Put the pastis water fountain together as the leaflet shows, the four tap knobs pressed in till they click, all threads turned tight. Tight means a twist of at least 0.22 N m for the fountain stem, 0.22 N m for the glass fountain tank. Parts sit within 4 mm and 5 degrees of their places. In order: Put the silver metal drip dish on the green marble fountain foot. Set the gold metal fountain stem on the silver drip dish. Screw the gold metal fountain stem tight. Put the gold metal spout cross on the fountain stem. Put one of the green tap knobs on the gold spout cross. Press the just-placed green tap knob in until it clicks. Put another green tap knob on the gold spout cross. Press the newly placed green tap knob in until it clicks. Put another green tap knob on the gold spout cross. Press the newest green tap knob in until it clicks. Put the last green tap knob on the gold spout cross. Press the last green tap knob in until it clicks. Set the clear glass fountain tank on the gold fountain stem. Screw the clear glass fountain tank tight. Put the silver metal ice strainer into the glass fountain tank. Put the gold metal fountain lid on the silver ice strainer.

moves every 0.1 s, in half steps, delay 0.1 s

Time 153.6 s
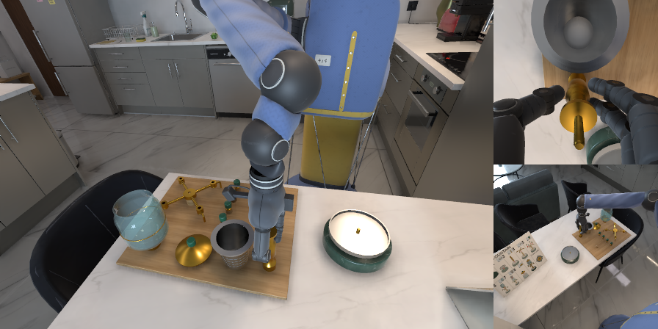C536 R502617334500600500529500596026t500475677i515524678m485524679e479502439

Rt500509496i500494497m500493497
R503498500t500518492i500488495m500486494
Rt500523490i500484494m500482493
Rt500516493i500488496m500486495
R503484502t500515494
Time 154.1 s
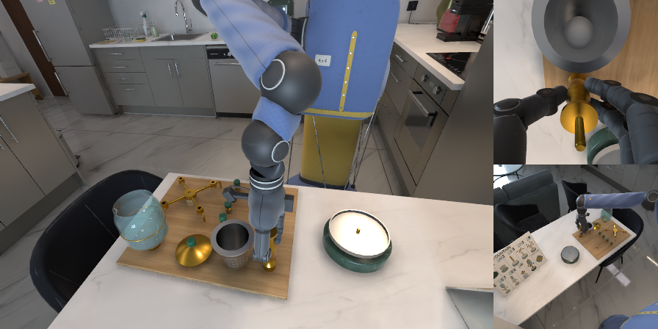C536 R502618334500600500529500596021t500479676i515521677m485523678e479502439

R503464502500496500500
R510454503500486500500t500516494i500488496m500485495
R521456506500474500500e524470501
R531462512500466500500t500518492i500486495m500483494
R542462515500462500500t500521491i500484494m500482493
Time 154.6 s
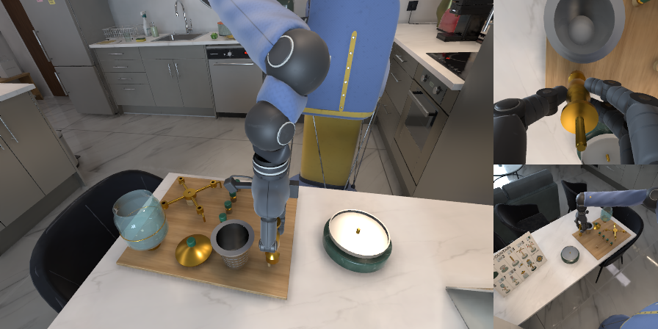C536 R505610335500600500516500599021t500478676i515521677m485523678e481496440

R549462518500462500500t500522491i500483494m500481493
R558458520500462500500
R566458523502462501500
R571460523502462501500
R576464523500462500500
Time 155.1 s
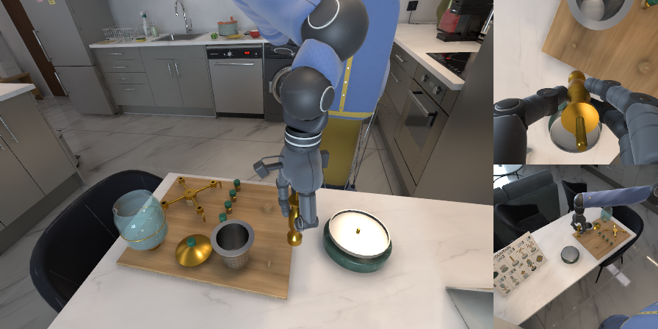C536 R520600339500600500480500598020t500479676i515521677m485523678e487485443

R579466526501462498500
R579472529501462498500
R580478527501462498500
R580486527500462500500
R582494526500462500500
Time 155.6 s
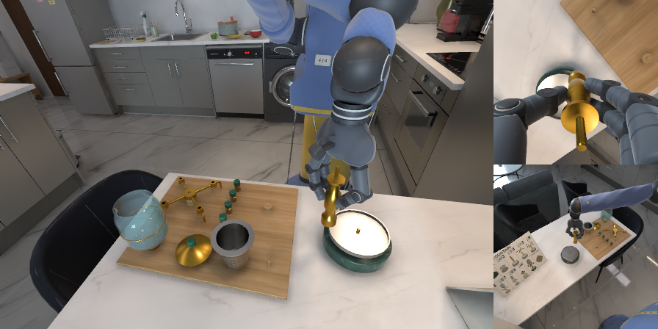C536 R541594346500600500446500584020t500479676i515521677m485523678e495476445

R579504526500462500500e539490492
R574518525501462498500e536496490
R566526523501466498500
R552528518501472498500
R534522511500480500500
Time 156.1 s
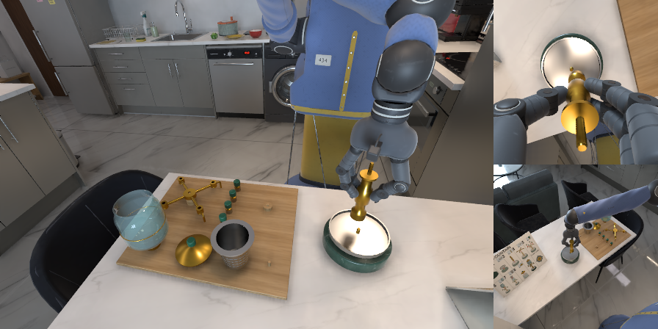C536 R560598352500600500421500561020t500479676i515521677m485523678e505473444

R515508507
hold
R502494501
hold
hold
hold
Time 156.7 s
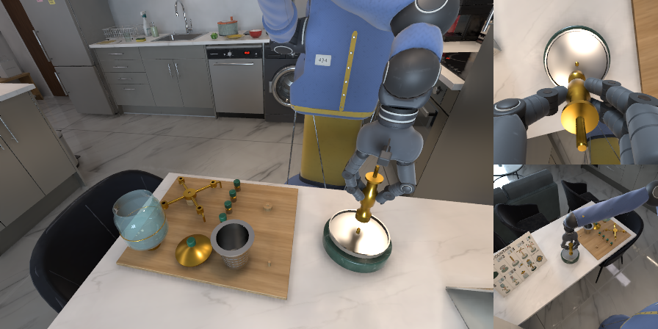C536 R563601353500600500417500556020t500479676i515521677m485523678e507474443

R492498484502498501500
R485502468502496501500
R488510473502496501500
R495514486
hold
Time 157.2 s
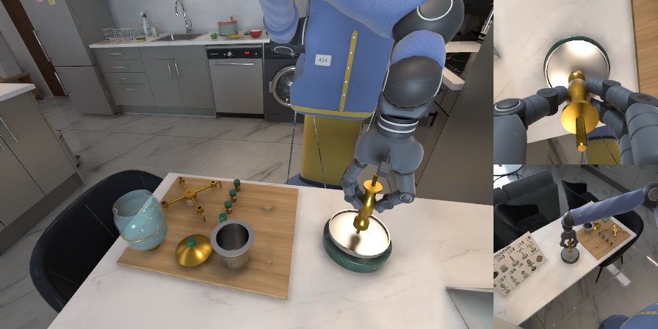C536 R560603348500600502416499554020t500479676i515521677m485523678e510476440

R502498501499500502500
hold
hold
hold
hold
R499496502
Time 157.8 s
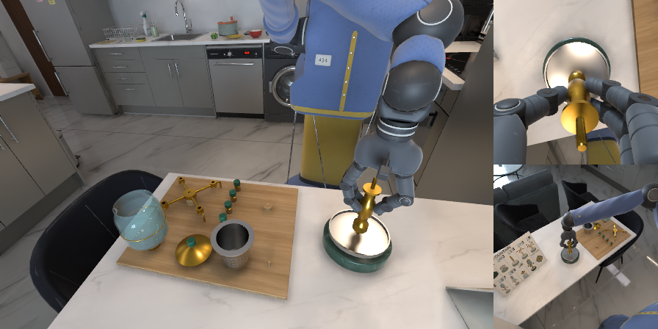C536 R560604348499600501416499554020t500479676i515521677m485523678e510477440

R499498502
R502500501
R503502502
R502502501
R502502501
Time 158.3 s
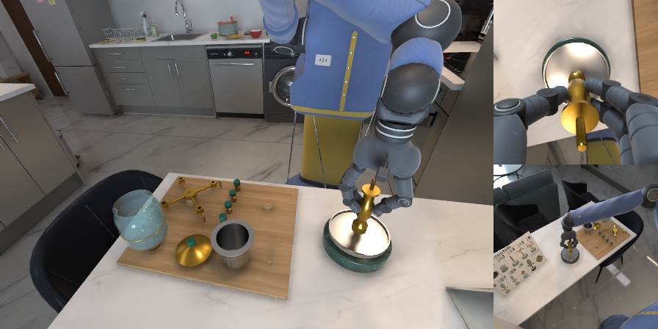C536 R559605348499600501416499554020t500479676i515521677m485523678e510477440

R502504501
R503506502
R503504502
R502502501
R502502501
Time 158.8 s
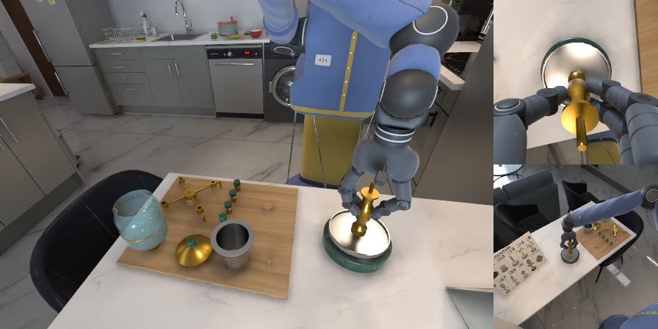C536 R559607348499600501416499554020t500479676i515520677m485522678e510479439

R502502501
R502504501
R502496501
hold
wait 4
R502496501500516500500
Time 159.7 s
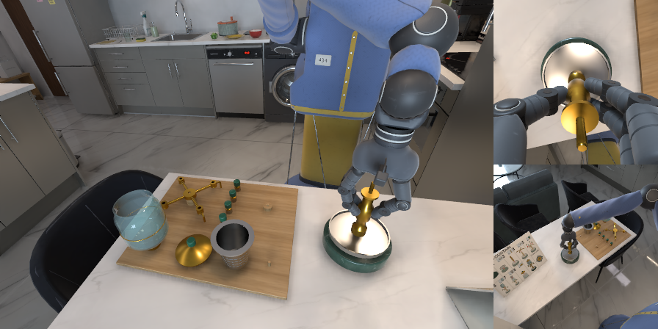C536 R559607348499600501416499554020t500479676i515520677m485522678e509479439

R502496501500532500500
R502496501500538500500
R503496502497538500500
R502496504497538500500
R502496504498544499500
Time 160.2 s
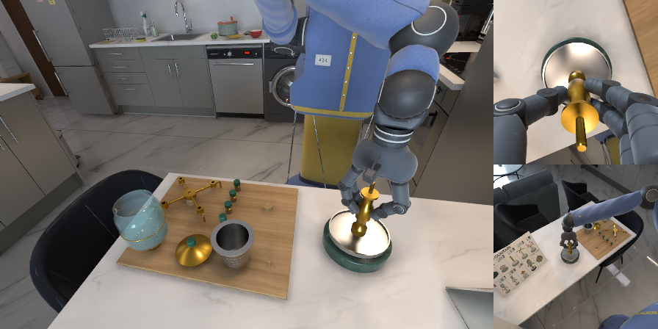C536 R559607347500600500433499574020t500479676i515520677m485522678e506482438

R503496502500566500500
R503496502500590500500
R503496502500604500500e478542486
R503496502500606500500
R503496502500604500500
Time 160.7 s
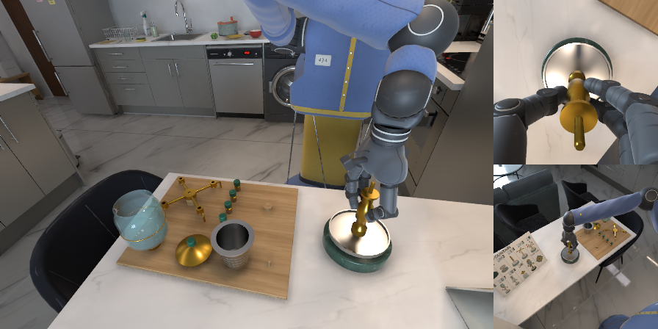C536 R559607348500600500496500600020t500478676i515520677m485522678e499489436

R503496502500602500500
R503496502500602500500e487538487
R503496502500600500500
R504496501500600500500
R506496502500602500500e493536489
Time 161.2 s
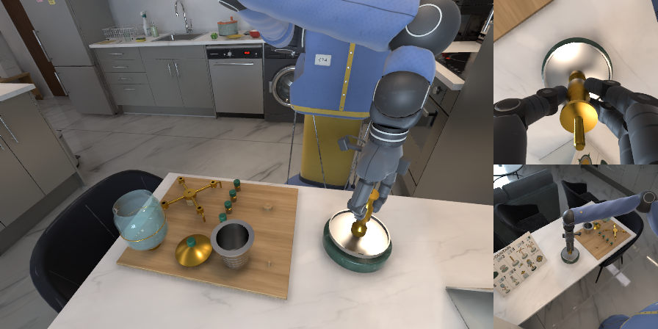C536 R558607348500600500579500561020t500479676i515520677m485522678e494499434

R506496502500600500500
R504496501500598500500
R504496501500598500500
R504496501500598500500e499526492
R504496501500596500500
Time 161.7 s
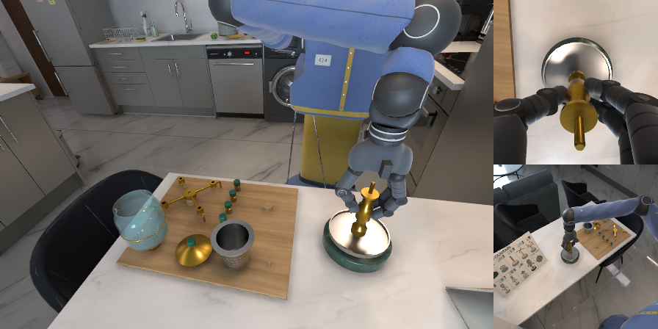C536 R558607349500600500596500473020t500478676i515520677m485522678e490508432

R506496499499596502500e504512495
R504496501499596502500e505504496
R504496501500596500500e504502498
R504496501500596500500e504504498
R504496501500596500500e507498498
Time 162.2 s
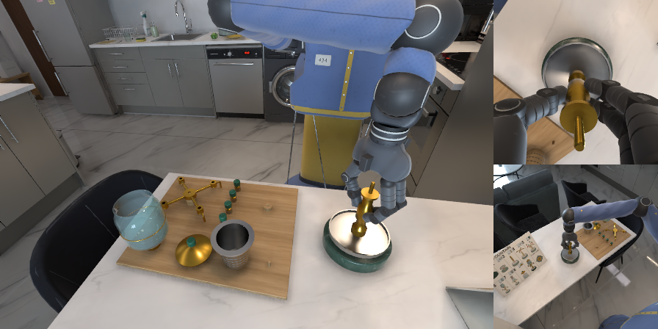C536 R559607349500600500539500408020t500478676i515520677m485522678e490510431

R504496501500586500500e510478503
R503496500499572502500e515462507
R503496500499542502500e514472505
R502496501500514500500
hold
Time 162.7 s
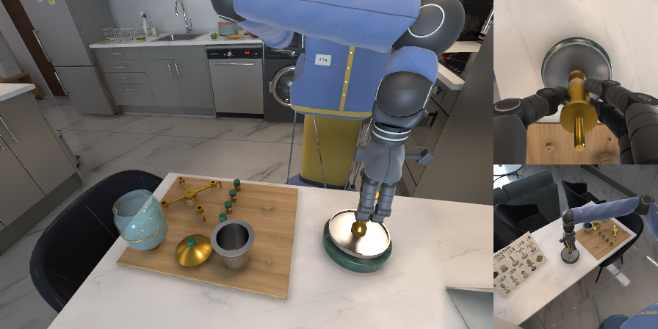C536 R559607349500600500471500404020t500478676i515520677m485522678e492504432

hold
R502498501t500517493i500489496m500485495
Rt500506498i500496499m500495499e506496499
Rt500499500i500501500m500501500e509488502
Rt500498500i500502500m500502500
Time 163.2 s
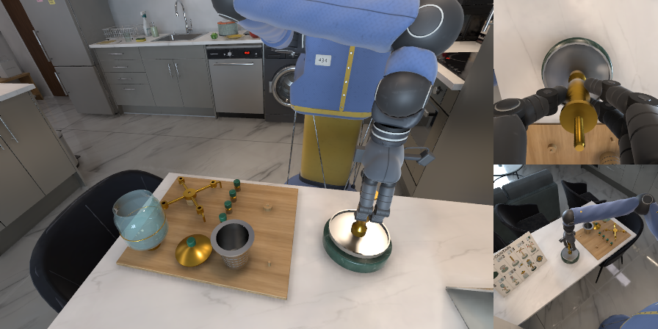C536 R559607349500600500470500405021t500478676i515520677m485522678e492503433

Rt500497500i500503500m500503500
hold
hold
Ri500501500
hold
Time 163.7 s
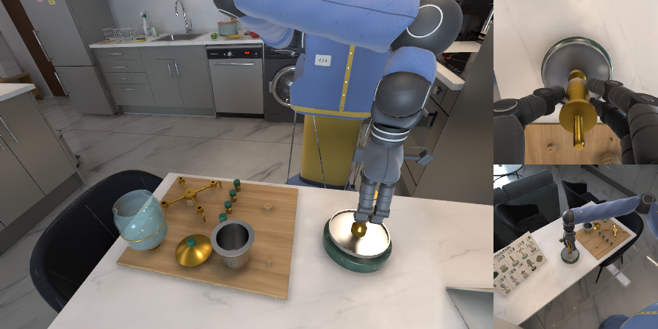C536 R559607349500600500470500405028t500474676i515524678m485526678e493502433

hold
R502498501500494500500t500499500i500501500
R502498501500458500500
R502498501500420500500t500499500i500501500e512478504
R502496501500402500500t500499500i500501500
R502498501500398500500e518468506
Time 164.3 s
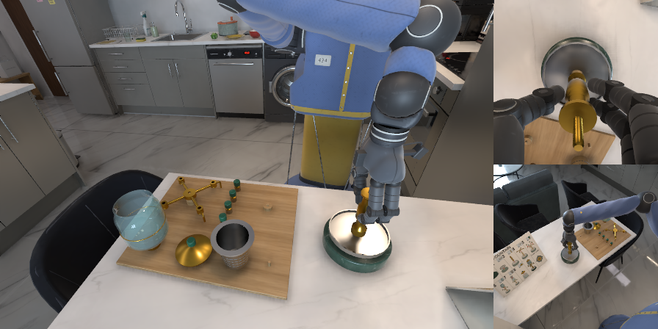C536 R559607349500600500510500400030t500473676i515525678m485526678e494499434

R498498499500398500500
R500498500500400500500e521468509
R500498500500400500500
R500496500500398500500
R500496500500396500500e527466508
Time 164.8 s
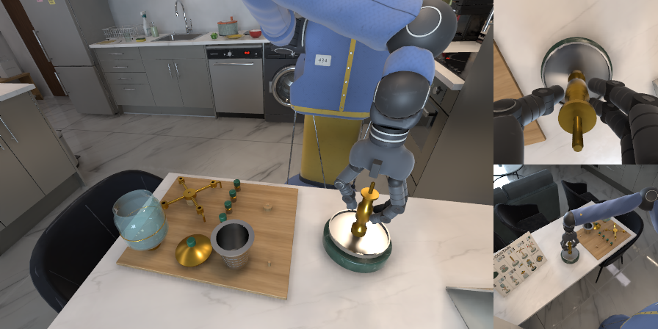C536 R558607349500600500587500450031t500473676i515526678m485526678e499489436

R503498500500396500500
R503498500500396500500e534466509
R503498500500394500500
R503496500498394499500e537466511
R503496500498394499500
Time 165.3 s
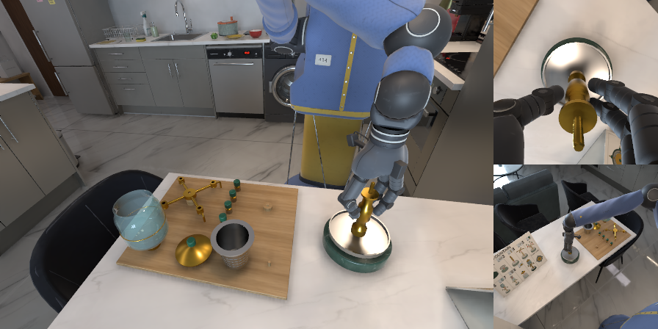C536 R558607348500600501589500546031t500473676i515526678m485526678e507479439

R503496500500394500500
R503498500500394500500e545472507
R504498501500394500500
R504496501500394500500
R504498501498394499500e547476511
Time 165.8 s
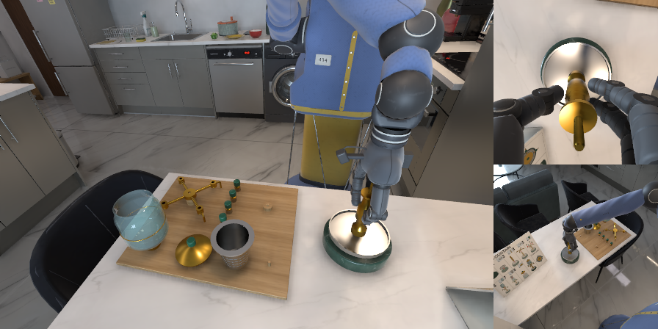C536 R559607348500600501509499600031t500473676i515526678m485526678e519469443

R503498502498394499500
R503498502500396500500
R503496502500400500500
R503496502500404500500e517498501
R503496502500404500500e498504496
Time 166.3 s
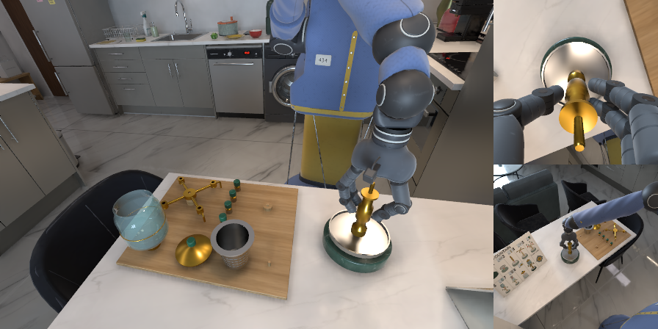C536 R559607348499600500423499564031t500473676i515526678m485526678e532462447

R500500503501404498500e494506495
R500500503501404498500e496506495
R502498504500404500500e497506498
R502496504500404500500e497506498
R502496504500404500500e498506496
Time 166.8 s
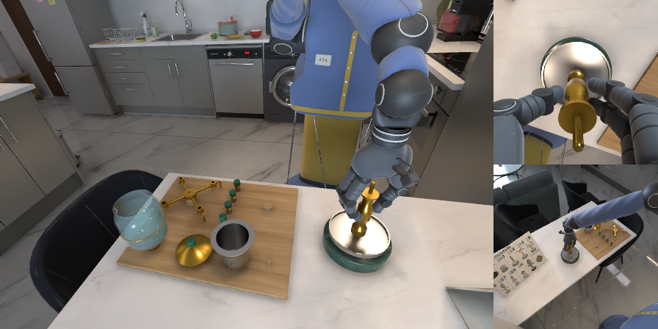C536 R559607348500600500402500479031t500473676i515526678m485526678e532462447

R500498503500404500500e498506496
R500498503500404500500e498506493
R500498503500428500500e498506493
R503498502500466500500
hold
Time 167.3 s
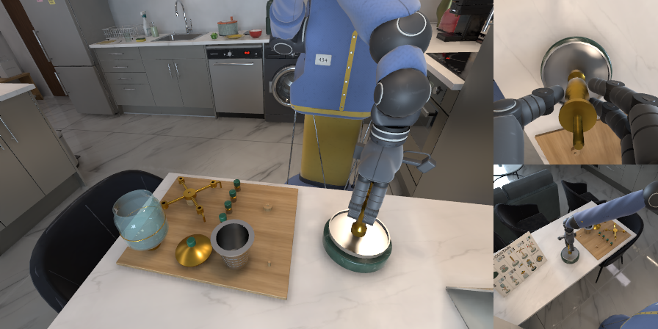C536 R559607349500600500445500416031t500473676i515526678m485526678e532461447

hold
Rm500499500
Rt500505500i500496500m500495500
hold
Ri500496500m500495500
Rt500499500i500499500m500500499
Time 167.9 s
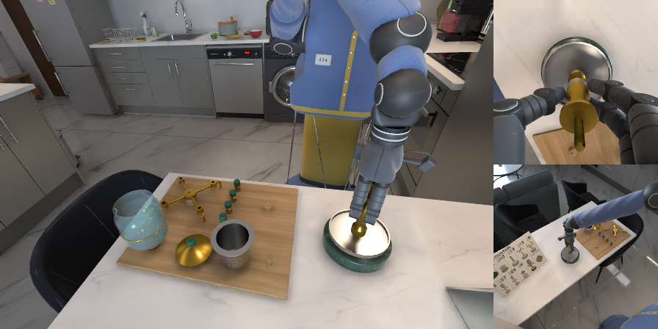C536 R559607349500600500446500416026t500476677i515523678m485523678e532461447

Rt500509497i500494498m500492497
R502498501t500518493i500487496m500486495
Rt500524489i500482493m500481493
Rt500523490
R502496501500530500500
R503496500500574500500i500483494
R503496500500602500500
R503496500500610500500
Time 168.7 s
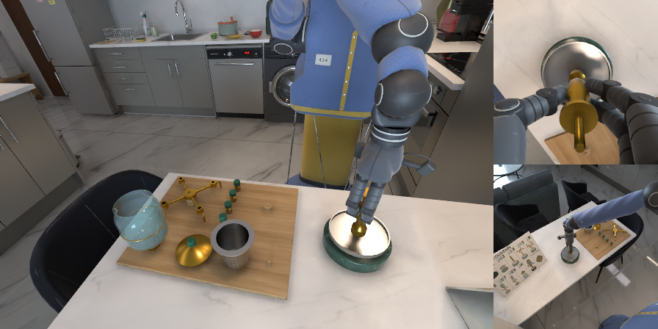C536 R560607349500600500426500433021t500478676i515521677m485521677e528463446

R503496500500610500500
R503496500500610500500
R503496500500610500500
R503496500500610500500e444560474
R502496501500610500500
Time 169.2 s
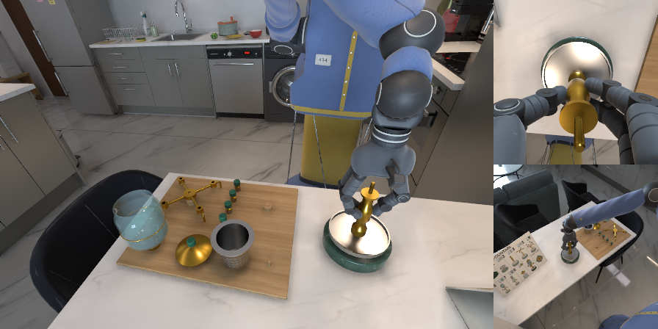C536 R560607348500600500404500529021t500478676i515521677m485521677e514472442

R500496500500610500500
R502496501502608501500
R502496501502606501500
R502496501499602502500
R500496503499592502500e484534488
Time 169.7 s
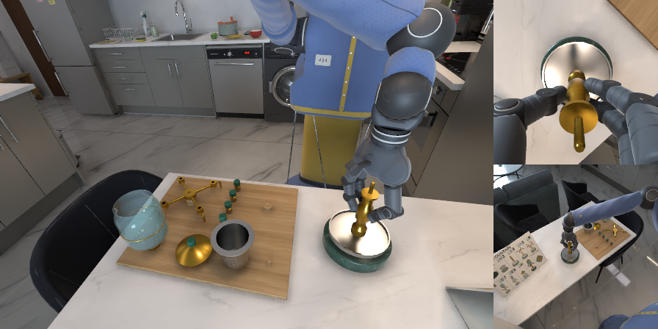C536 R559608348500600500475500597021t500478676i515521677m485521677e502485437

R500496503500586500500e492524491
R503496502500590500500
R502496504500596500500
R502496504500600500500
R503496502500600500500e489536489
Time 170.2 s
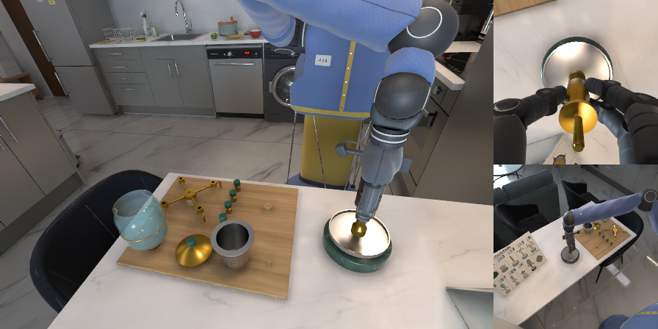C536 R558608348500600500558500581021t500478676i515521677m485520677e497493435

R503496502500600500500
R505496504500600500500
R504496505500600500500e491534488
R505496504500600500500
R505496504500600500500
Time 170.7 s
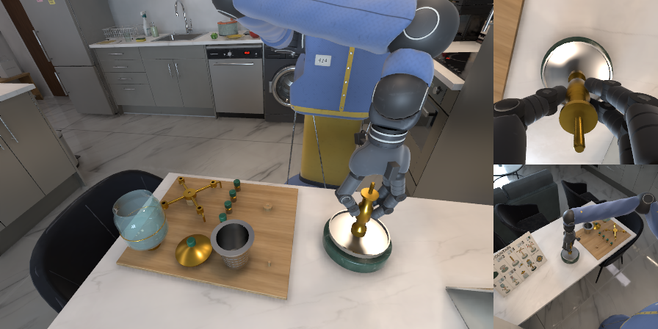C536 R558608348500600500600500500021t500478676i515521677m485521677e492502433

R505494504500598500500
R505496504500596500500e502524491
R506496502500596500500
R506494502500596500500e502516494
R506496502500596500500e506508495
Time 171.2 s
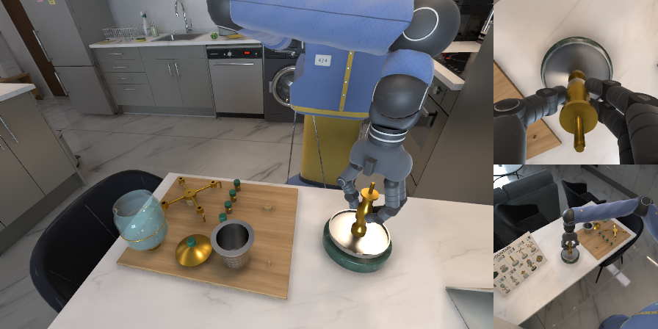C536 R558608349500600500560500420021t500478676i515521677m485521677e490510431

R506496502500596500500e505504496
R506494502500590500500e507498498
R506496502500574500500e512480501
R506496502500552500500e515472504
R504494501500526500500
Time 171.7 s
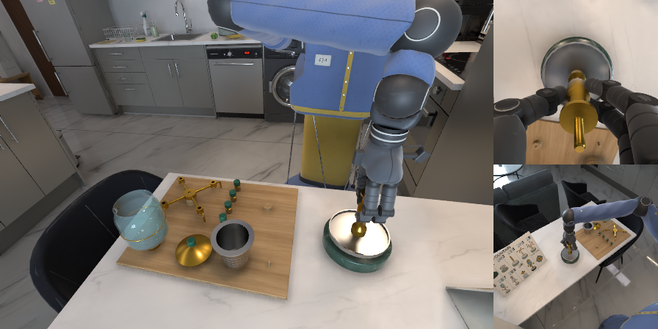C536 R559608349500600500482500402021t500478676i515521677m485521677e490508432

R504494501500508500500
hold
hold
Rt500515494i500489496m500489496
Rt500504499i500497499m500497499e507490501
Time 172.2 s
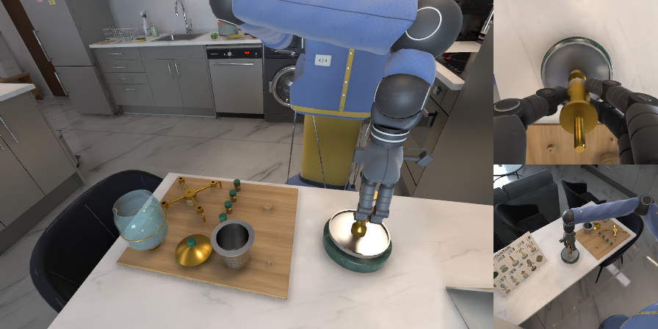C536 R559608349500600500470500405021t500478676i515521677m485521677e491506432

Rt500499500i500501500m500501500
R503496502t500498500i500502500m500502500
Rt500497500i500502500m500502500
hold
Rt500499500
hold
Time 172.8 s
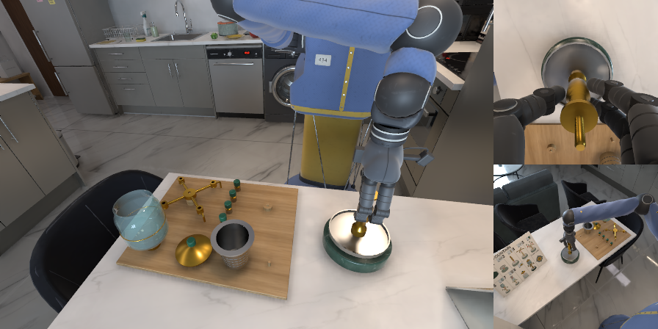C536 R559607349500600500470500405028t500474676i515524678m485524678e492504432

Rm500500499
hold
R502498501500488500500e507492501
R502498501500450500500
R502496501500414500500
R502496501500400500500i500501500e514474505
R499498502500398500500
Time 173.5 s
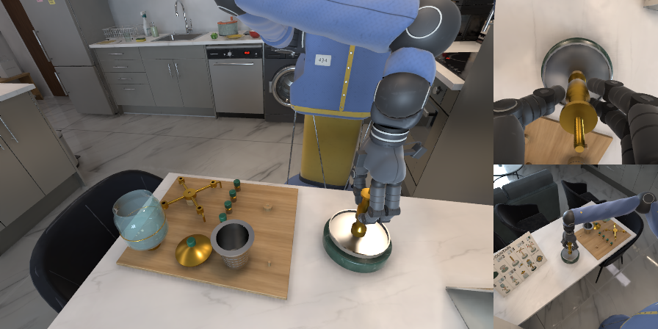C536 R559607349500600500514500401028t500474676i515524678m485525677e493500433

R500498500500398500500e518470506
R498496499500400500500m500500501
R500496500500400500500e522468507
R503498500500398500500t500499500m500501501
R503498500500396500500i500501500m500501500e529466508
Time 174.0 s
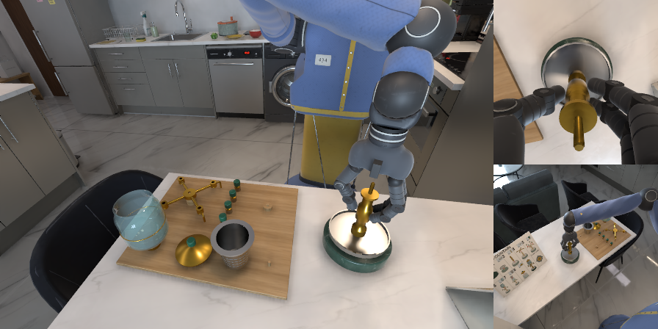C536 R558608349500600500589500454029t500474676i515525678m485525678e498491436

R501498498500396500500
R501496498500394500500t500499500
R503498500500394500500e534466509
R503496500498394499500
R503496500498394499500e537466511
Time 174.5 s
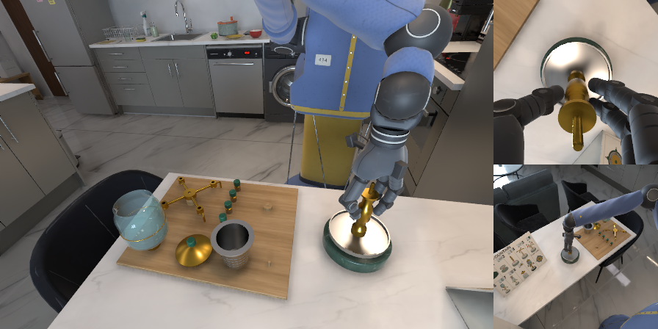C536 R558608348500600501587500549031t500473676i515526678m485526678e506480439

R503498500500394500500
R504498501500394500500
R504498501500394500500
R503496500498394499500e547470511
R503496502498394499500
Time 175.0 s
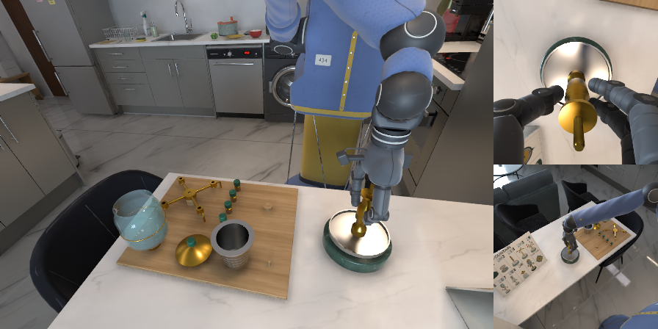C536 R559608348500600501505499600031t500472676i515526678m485526678e517471442

R503496502500394500500
R503498502500394500500
R503498502498396499500
R502498504498398499500e533490506
R502496504500402500500e517498501
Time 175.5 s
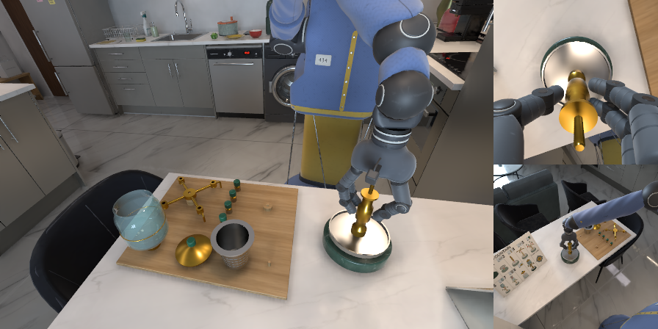C536 R559608348500600500419500559031t500472676i515526678m485526678e530463446

R502498504500404500500e501504496
R500498503500404500500e496506495
R500498503500402500500e496508495
R502498504500402500500e496508495
R502498504500404500500e499506494
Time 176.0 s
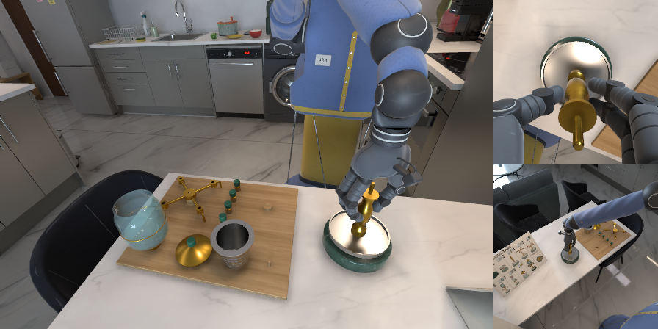C536 R559607349500600500404500471031t500472676i515526678m485526678e532462447

R502498504500404500500e499506494
R500498503500410500500e498508493
R502498501500444500500
hold
R502496501
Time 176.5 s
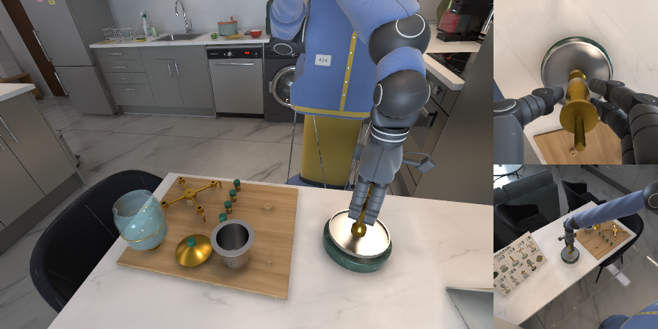C536 R559608349500600500446500416031t500472676i515526678m485526678e532461447

R502496501500500500500
hold
hold
Rt500505500i500495500m500495500
hold
Ri500495500
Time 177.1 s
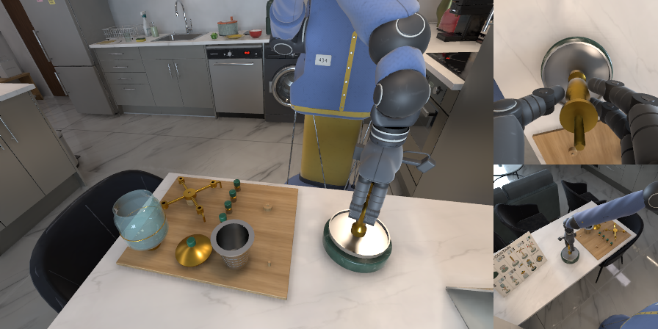C536 R559607349500600500446500416027t500475676i515524678m485524678e532461447

Rt500501500i500499500m500499500
Rt500509497i500493498m500493498
Rt500518493i500486495m500487495
Rt500524490i500481493m500482493
Rt500522490i500482493
R502498501500524500500t500523490i500481493m500482493
R503498500500568500500
R503496500500600500500
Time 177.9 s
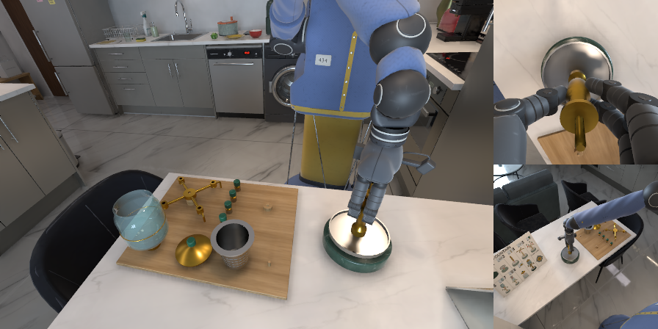C536 R559608349500600500435500424021t500478676i515522678m485521677e531462447

R503496500500610500500
R503498500500612500500
R501496498500612500500
R501496498500610500500
R503498500500610500500e445560473
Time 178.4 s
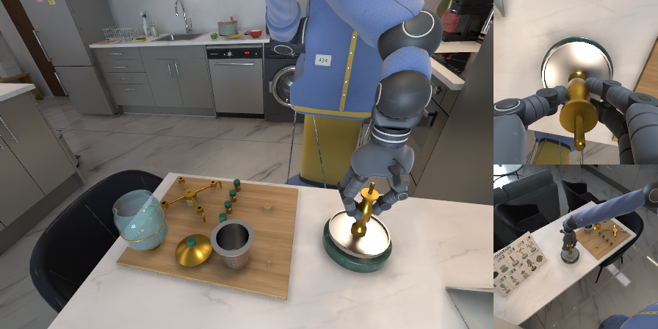C536 R560608348501600500401501517021t500478676i515521678m485521677e517469443

R500496500502610501500e444568471
R500496500502610501500
R500496500500608500500
R502496501500606500500
R500496503500602500500
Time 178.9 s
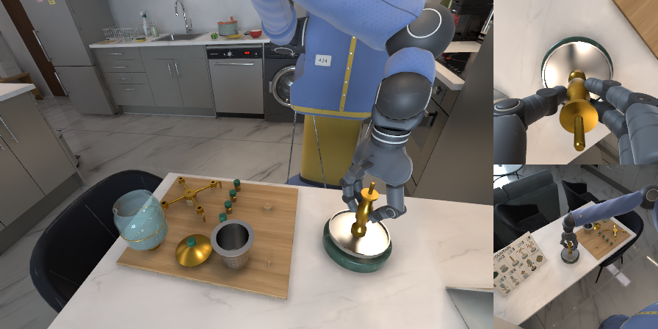C536 R559608348501600500464500593021t500478676i515521678m485521677e504483438

R500496503502594501500e490530487
R500496503502588501500e497520490
R500496503499590502500
R500496503500596500500
R500496503500598500500e487538487
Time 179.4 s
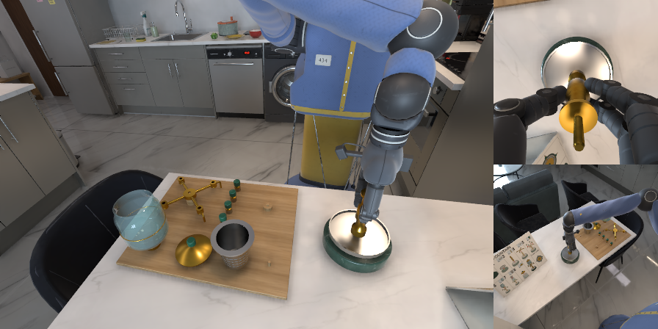C536 R559608348500600500550500587021t500478676i515521678m485521677e498491436

R502496504500598500500
R504496505500600500500
R502496504500600500500e489538489
R504496505500600500500
R504496505500600500500e493534489
